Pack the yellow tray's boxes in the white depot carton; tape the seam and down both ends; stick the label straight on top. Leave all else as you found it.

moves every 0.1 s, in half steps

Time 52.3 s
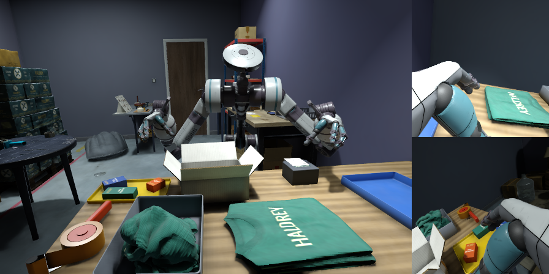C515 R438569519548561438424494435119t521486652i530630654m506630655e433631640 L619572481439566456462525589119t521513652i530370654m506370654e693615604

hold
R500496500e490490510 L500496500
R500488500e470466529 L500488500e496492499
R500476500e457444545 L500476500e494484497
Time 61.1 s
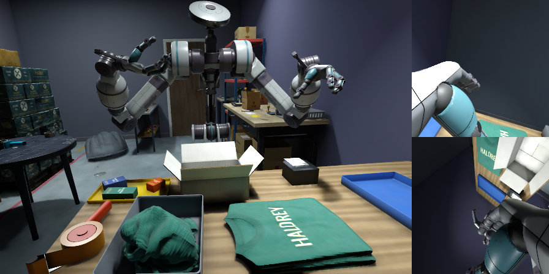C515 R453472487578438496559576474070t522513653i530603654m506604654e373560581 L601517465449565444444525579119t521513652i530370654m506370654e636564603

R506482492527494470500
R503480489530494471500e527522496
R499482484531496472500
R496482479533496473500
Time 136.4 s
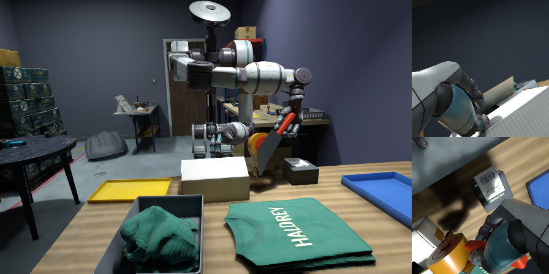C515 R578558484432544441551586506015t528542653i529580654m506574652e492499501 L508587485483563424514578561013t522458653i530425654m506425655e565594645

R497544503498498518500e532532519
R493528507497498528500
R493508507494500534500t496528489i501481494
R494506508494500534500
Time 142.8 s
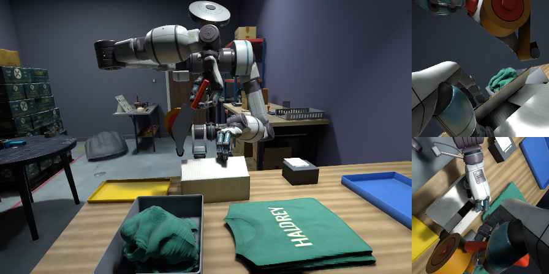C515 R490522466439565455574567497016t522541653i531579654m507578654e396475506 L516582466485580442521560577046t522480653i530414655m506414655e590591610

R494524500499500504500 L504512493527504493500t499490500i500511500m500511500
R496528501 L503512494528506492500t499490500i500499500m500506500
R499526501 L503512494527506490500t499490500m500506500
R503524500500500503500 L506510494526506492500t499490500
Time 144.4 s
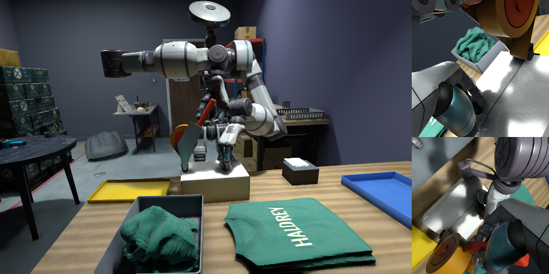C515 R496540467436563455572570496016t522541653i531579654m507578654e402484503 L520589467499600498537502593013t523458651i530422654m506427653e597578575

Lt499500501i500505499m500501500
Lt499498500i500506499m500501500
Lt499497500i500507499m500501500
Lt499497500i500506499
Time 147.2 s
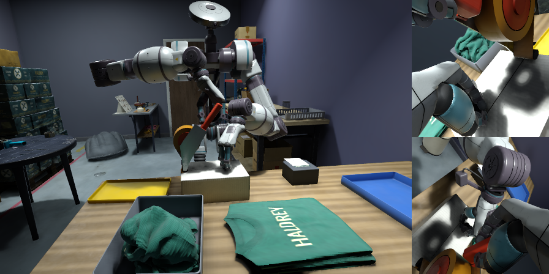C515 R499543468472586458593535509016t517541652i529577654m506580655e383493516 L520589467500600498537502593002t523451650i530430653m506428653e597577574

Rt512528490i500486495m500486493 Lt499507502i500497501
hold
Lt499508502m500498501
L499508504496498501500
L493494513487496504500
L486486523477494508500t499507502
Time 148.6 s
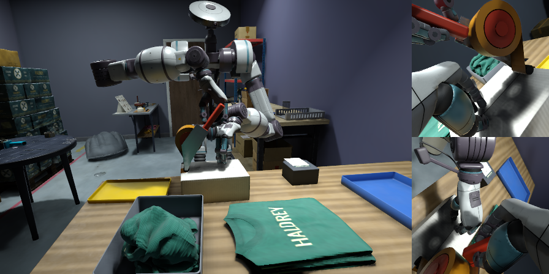C515 R501543468471586459593536508016t520542652i529578654m506580655e385493514 L515586474491595469530532590014t521460653i530425654m506425654e598585595

Rt512527490m500485492 L500502500
hold
R501500499500500503500 L500502497
hold
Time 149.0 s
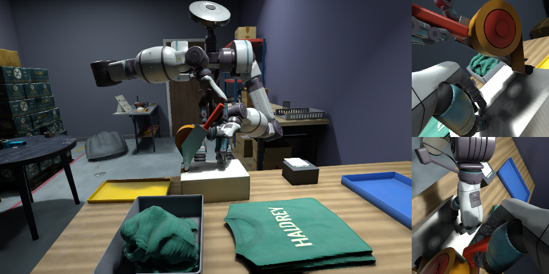C515 R501543468470586458593537509016t521542652i529578654m506580655e386493514 L515586474491595470530531590014t521460653i530425654m506425654e597585595

R501500499
hold
Rt509526491i500483494m500486494 L499500501
R499504501
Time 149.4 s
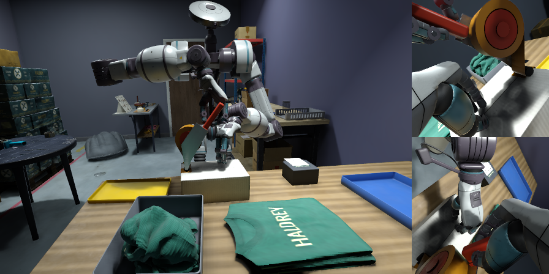C515 R501542468469585458592538509016t523542652i530579654m506579654e386492513 L515586473491595470530531590014t521460653i530425654m506425654e597585595

R503510503501500493500 L497500506496498501500
R510518504504500490500 L493502513487498504500
R527520507 L487502524476496507500
R547518510 L483500531467494510500
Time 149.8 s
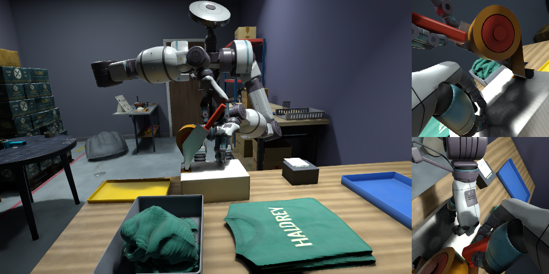C515 R503543469471587459593535509017t522542652i530578654m505580655e387494513 L514586475490592462528539588014t521460653i530425654m506425654e596587601

R564512510 L481500535462494512500
R569508508 L481500532459494512500
R569506508 L481502532459494512500
R566506508e545510478 L480504534459492512500
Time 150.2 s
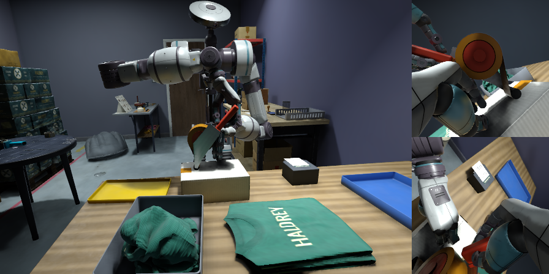C515 R516544470470586459593536509017t522542652i530579654m505580655e398495507 L510585481485578439520563575014t521460653i530425654m506425654e588592623

R566506508e545508481 L481514530465494510500
R566504508e547510482 L484526524472496508500
R566504508e548510483 L493524513482496504500
R569508508e550512482 L499518507
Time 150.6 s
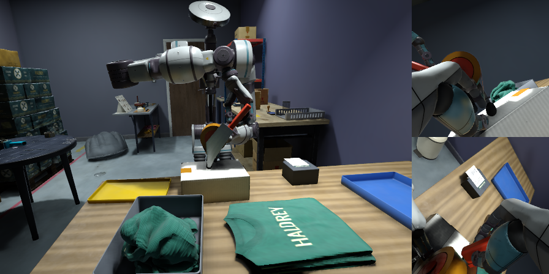C515 R528544472470587460593536509017t523542652i530579654m505580655e410495502 L507587485483563425514577562012t521457652i530425654m506425654e571594643

R568506506501500496500e551510483 L500508500
R568506506e552512485 Lt501504502
R569504508t509526491i499483494m501485492e551510486 Lt501506502
R568502512e552510488
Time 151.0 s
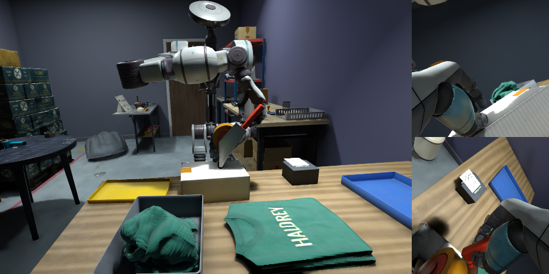C515 R541544473470586459592537510017t522541653i530579654m505580655e423495498 L507587486483563424514578561009t521455652i530425654m506426654e568594645

R566502510e552508488 Lt501507502m500498501
R566504508e552508490 Lt501508502m500500501
R564504505e548508492 Lt501508502
R558502505e544508493 Lt501509502
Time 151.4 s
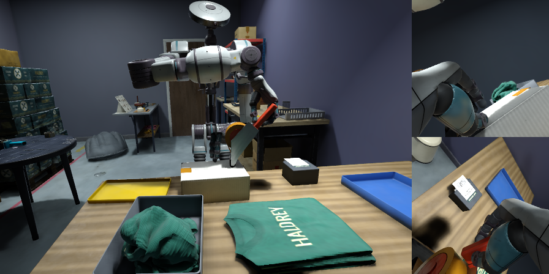C515 R554544475470586460593537509017t523541653i530579654m505579654e435495495 L507587486483563424514578561010t521456653i530425654m506425655e568594645

R540504503e525510497 Lt501510502
Re507510501
R503504500t507526491 Lt501512502
hold
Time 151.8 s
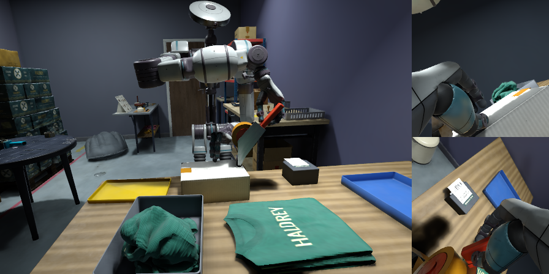C515 R559544475470586460593536509017t523541653i530579654m505579654e440495494 L507587486483563424514578561011t521457653i530425654m506425655e569594644

Lt501511502
R494506497 L499510499t501512503
R473504496501494496500 L499512499
R451504493500488497500 L499516499t501513503
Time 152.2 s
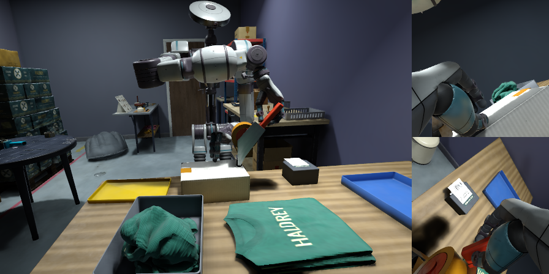C515 R558544476471587459593536510017t523542652i530579654m505579654e438495495 L507587486483563424514578561011t521456653i530425654m506425655e568594645

R432506488500482497500 Lt501514503
R427506488501482496500 Lt500516503
R427504488503482497500e415504519 Lt501517503
R427504488501486499500e416500521 Lt501518503
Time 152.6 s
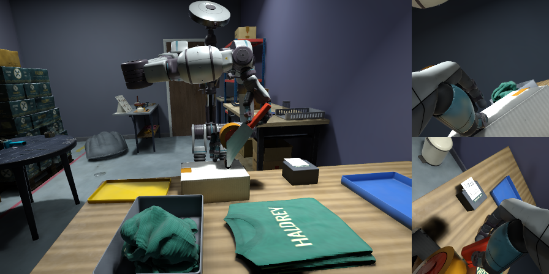C515 R545544474475587457591536521017t523542652i530579654m505580654e424496497 L507588486483563424514578561009t521455652i530425654m506425655e569594645

R427504488500490497500t506525491m501484492e418500522 Lt501519503
R421506488500494497500e416504526 L500514497t502519503
R418506488e418504531 Lt501520503
R419504487e419502532 Lt501522504
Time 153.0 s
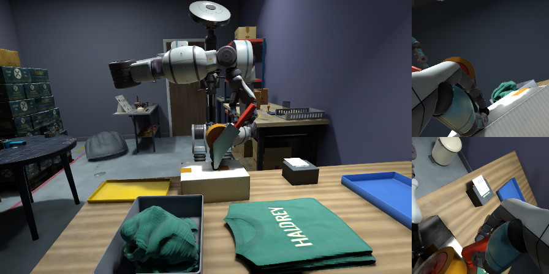C515 R530544472478586455589537526017t523541652i530579654m505579654e409495502 L507588486483563424514578561010t521455652i530425654m506425655e569594645

R421506488e422502535 Lt501522504
R421508488e423504536 Lt501522504
R418506488e423502539 Lt501523504
R422506490e426502539 Lt501523503
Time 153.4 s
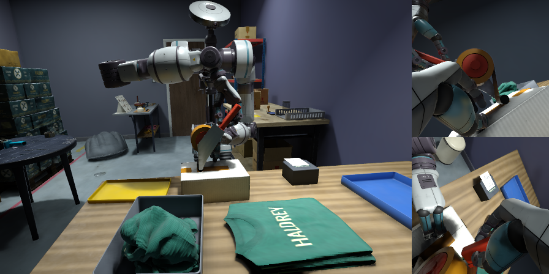C515 R515544470478586454589537526017t522541652i530579654m505579654e396494508 L507587486483562424514578561011t521456653i530425654m506425655e568594645

R431506490e436500538 Lt501524503
R446506491e449500531
R469506494t505525492 Lt501525503
Lt502525503
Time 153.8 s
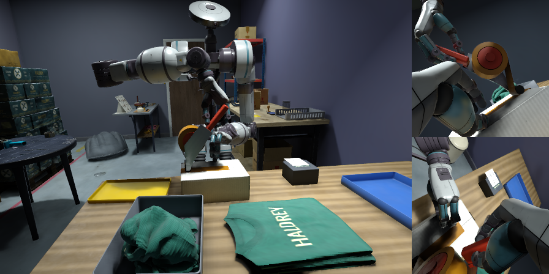C515 R504544469478586455589537526017t522541652i530579654m505579654e387494513 L507587486483562424514578561011t521456652i530425654m506425655e568594645

Lt502526504
Lt502527504
hold
R517504500
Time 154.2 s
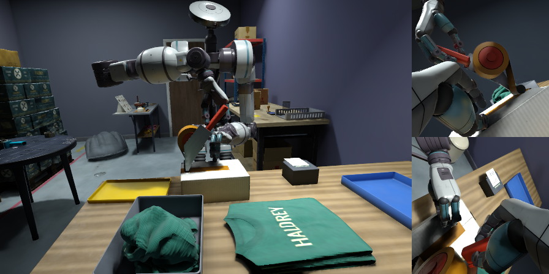C515 R504544469477586455589537526017t522541653i530579654m505579654e387494513 L507587486483562424514578561012t522458653i530425654m506425655e568594644

R542504503 Lt501527503
R571504506
R583504508
R586502508e565508467 Lt502528503
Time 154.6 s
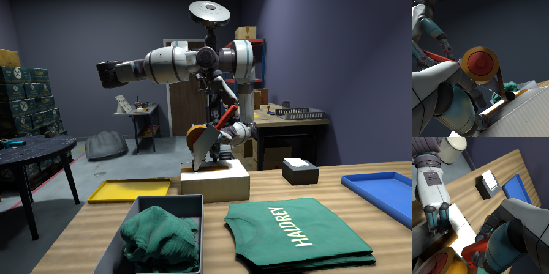C515 R515544470477586455589537526017t522541653i530579654m505579654e396495508 L507587486483562424514578561012t521458653i530425654m506425655e568594645

R585502509e567506468
R585502509501500496500e570506471
R586504508e569508474 Lt501528503
R585500506e567506476
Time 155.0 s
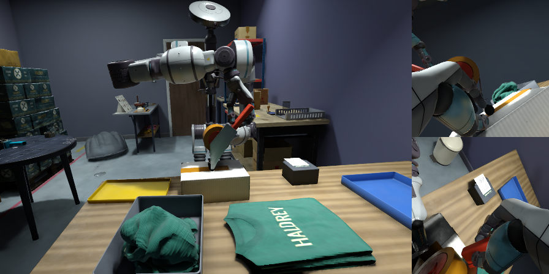C515 R532544472477586455589537526017t522541653i530579654m505579654e412495501 L507587485483562423514578561013t521458653i530425654m506425655e568594645

R579502506e562506481 Lt501528503
R572502508e557508483 Lt501529503
R566502505e554506486
R565502506e552508488
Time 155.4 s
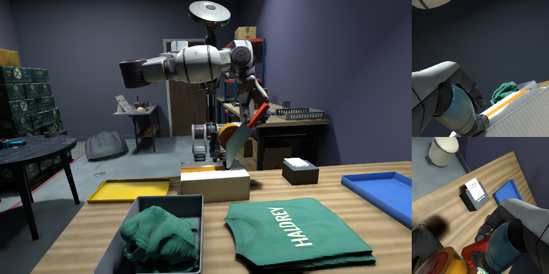C515 R546544473477586455589537526017t522541653i530579654m505579654e426495497 L507587485483562423514578561013t521458653i530425654m506425655e568594645

R564502505t504525492m502484492e551506489
R562502506e548506492
R555502505e542506495
R540500503e527506499
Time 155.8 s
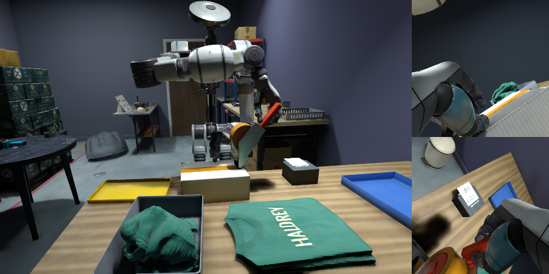C515 R559544475477586455589537526017t522541653i530579654m506579654e438495495 L507587485483562423514578561013t522459653i530425654m506425655e568594644

Re506506500
hold
hold
hold
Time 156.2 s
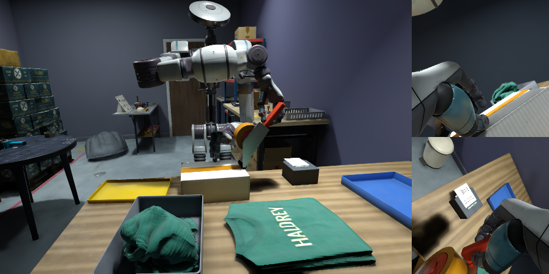C515 R561543475477586455589537526017t522541653i530579654m506579654e440495494 L507587485483562423514578560013t521458653i530425654m506425655e568594645

R497500497499502507500
R496496499494504520500
R496486499493506527500
R496474499494508525500
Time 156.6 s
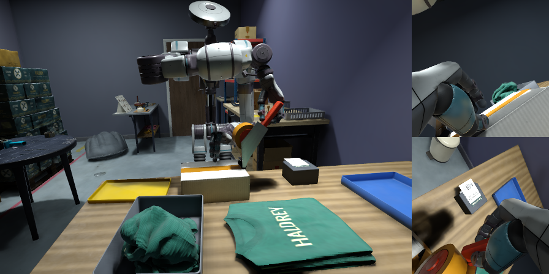C515 R560542475467582453585548522016t524540653i530577654m506577653e445490493 L507587485483562423514578561013t521458653i530425654m506425655e568594645

R486450497494510520500t502527491m501487494
R472430494494510511500t499528490m500491496e499444496
R452420491t496529489m500493497e465446498
R441428491499504499500e443460502
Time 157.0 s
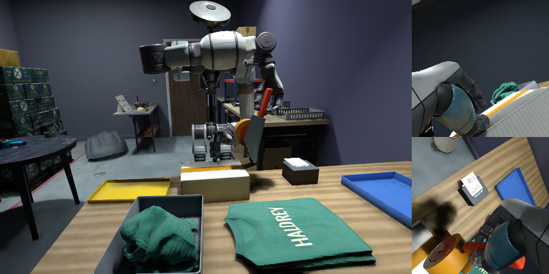C515 R555530474457577452582555516015t527540654i529578654m506573651e446481492 L507587485483562423514578560013t522459653i530425654m506425655e568594644

R442446493e442476504
R458460494499502499500e458482503
R479478496e479490501 L500520500
Rt496528489e494494500
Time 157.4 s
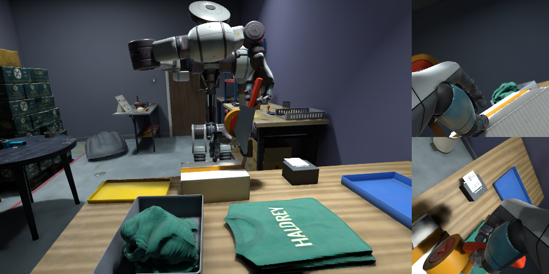C515 R545522473458578452583554514015t526540654i529578654m506573651e437477493 L507587485483562423514578560013t521459653i530425654m506425655e568594644

hold
hold
hold
hold
hold
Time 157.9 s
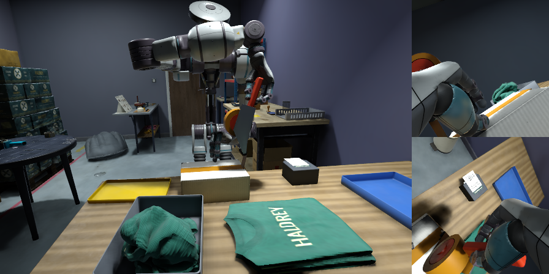C515 R545521473458577453583554514015t525540654i529578654m506574651e437477493 L507587485483562423514578560013t522459653i530425654m506425655e568594644

R500502500t496528489m501493497
Lt500528502
hold
Lt500528503
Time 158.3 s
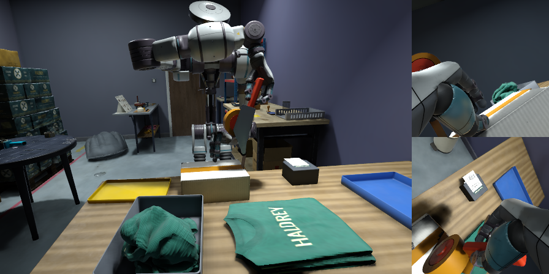C515 R545522473458577453583554514015t524540654i529578654m507575651e437477493 L507587485483562423514578561014t522459652i530425654m506425655e568594644

Lt500527503
R500500500t495528489
R493490496497498497500 L500506503
R482472490492494494500 L504484507
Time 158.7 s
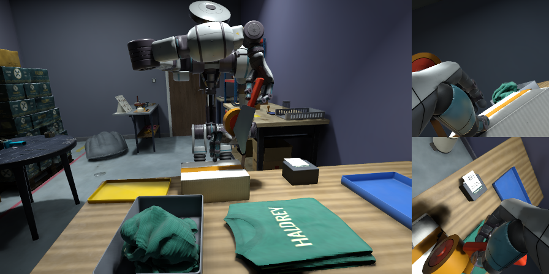C515 R545521473460578451584553515015t523540654i529578654m507575652e436477493 L507586486483562424514578561017t522462653i530425654m506425655e569594644

R463446480485488487500 L517466528t500531502i500495500m500495499
R445426473478484480500 L532460561t499530500i500491500m500492499
R430418463473486476500e380486532 L542466579t499521499i500491500m500491500e563476564
R418418460473490473500e371492540 L538474572t499492499e553476563
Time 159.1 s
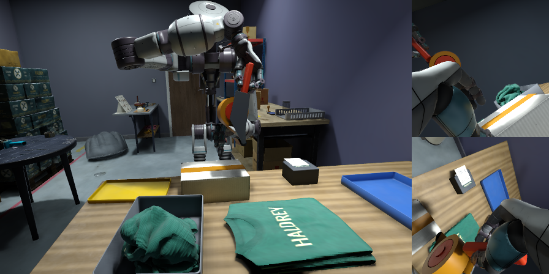C515 R534506466476573437589542515015t523540654i529578654m507576652e419475497 L513578497483563424514578561057t522494654i530416654m506416654e577591651

R413426454479494473500e371502549 L527484547t500479499e532482541
R407440448483500472500e375516553 Lt500479499e508492523
R403450441489506472500e384520559 L501500501t500488499
R397460438493512470500e391522563 L499504499
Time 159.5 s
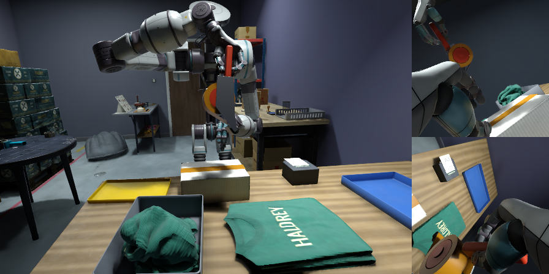C515 R516494455490570430596525511016t522541653i529578654m507576652e394477507 L516577501483563424514578561035t521471653i530415654m506415655e582589657

R396466440497516472500e399522563
R394474444500520472500e409522564 Lt500499500
R394478444503524472500e419522563
R393478440503524472500e427518563
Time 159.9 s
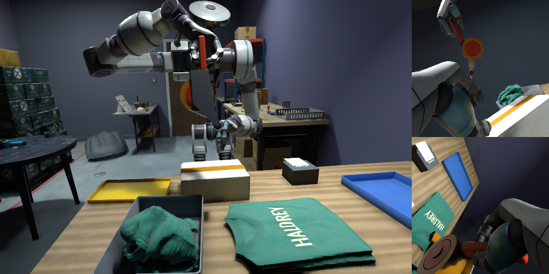C515 R495488444495572431600504497016t521541653i529578654m507577653e376481520 L516577501483563424514578561034t521470653i530415654m506415655e582589657

R392486438504524473500e433518560
R392488441504526470500e439516560
R392490441504528470500e444514558
R393496443503528472500e450514555
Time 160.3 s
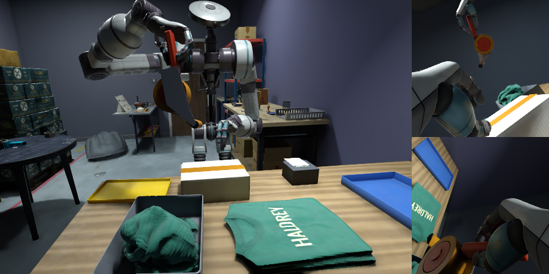C515 R474486432498576435597484479016t520541653i529577654m507577653e364484532 L516577501483563424514578561034t521470653i530415654m506415655e582589657

R394506444503528472500e456516552
R396518446503530472500t501527490m500489497e460518551
R400524447504532473500e466516548
R406536450506532475500e471516542
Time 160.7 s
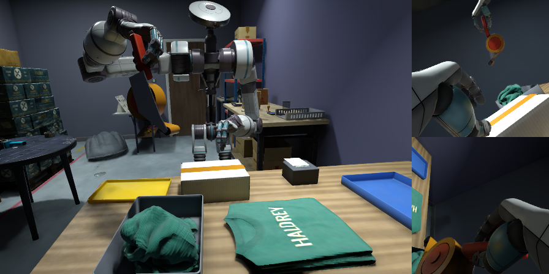C515 R453490421500579438585468459016t519541653i530577654m506578654e356487541 L516577501483563424514578561034t521470653i530415654m506415655e582589657

R410546451506532475500e476518538
R413556454504534476500e480520534
R417564458506534477500
R422570461506536477500
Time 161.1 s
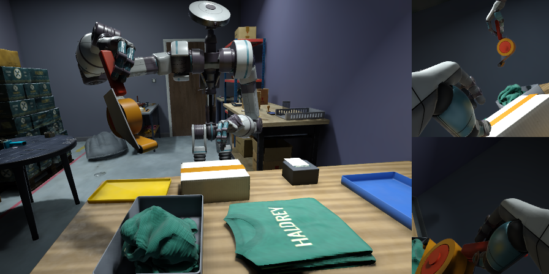C515 R436501412500581442567457440016t519541653i530577654m506578654e352490548 L516577501483563424514578561034t521470653i530415654m506415655e582589657

R428582464507536479500t503527490m500488495
R432590466507536482500
R435596468507536482500
R442602470507536484500
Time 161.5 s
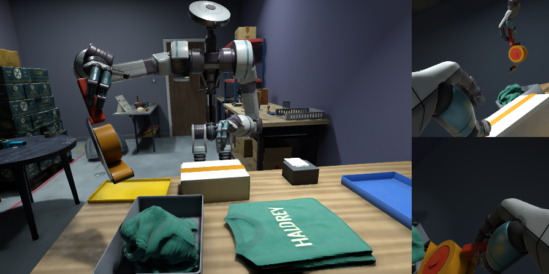C515 R422520405498585447544453423016t519541653i529577654m506578654e351497551 L516577501483563424514578561034t521470653i530415654m506415655e581589657

R445604473507536484500
R449606474507536484500e514546497
R449606474507536484500t505527490
R449606474507534484500
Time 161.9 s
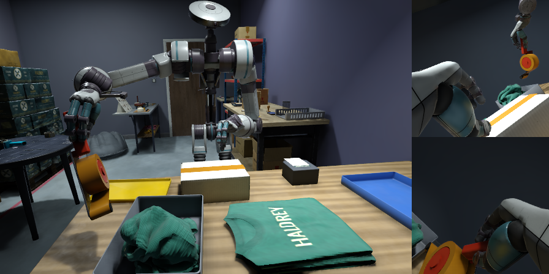C515 R411541400495588453519455413016t519541653i529577654m506578654e354506550 L516577501483563424514578561034t521470653i530415654m506415655e581589657

R449606474507534484500
R446606474509536486500
R453602476507534487500
R461600480506528489500e531548486
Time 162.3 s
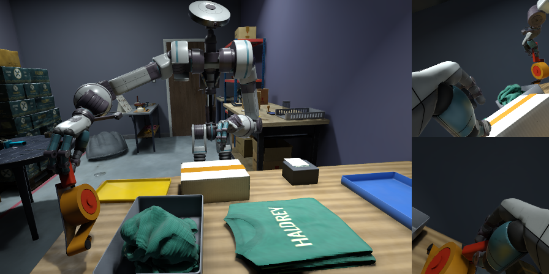C515 R400562395495591460494459409016t520541653i529577654m506578654e359517548 L516577501483563424514578562034t521470653i530415654m506415655e581589657

R473590490503524489500e526544492
R483570500500522486500e520542500
R493550510497524483500e517542509
R493532513496530479500e513538513
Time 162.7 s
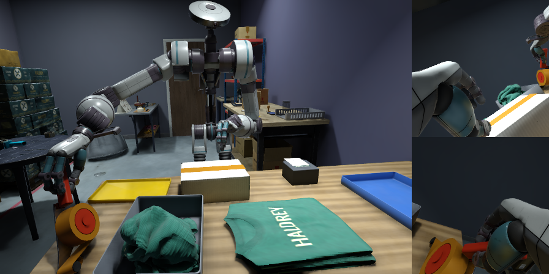C515 R397575395498592460475461411016t520540653i529576653m506577653e363525548 L516577501483563424514578561034t521470653i530415654m506415655e581589657

R494526514496532476500t505529489m500490496
R494530514496532473500
R494526514495532475500
R494526517495534475500
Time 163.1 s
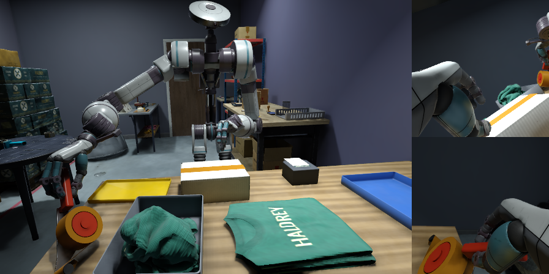C515 R395580398506589456450464421016t521540653i529576653m506576653e366533552 L516577501483563424514578561034t521470653i530415654m506415655e581589657

R498528518493534476500
R500530520492534474500
R503530520490532476500
R504534521489532477500e523542517
